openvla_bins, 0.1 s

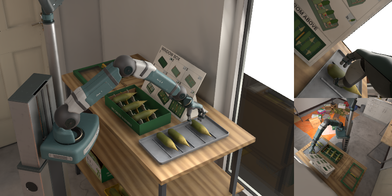R 258 119 2220, 6 89 46, 84 -29 46, 48, tips 15 15 124, 24 78 126, 7 78 125. Base. Camera 2199, 0 -84 -54

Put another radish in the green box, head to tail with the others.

128 132 130 128 128 128 127 128 128 128 128 128 128 128 128 128 128 128 128
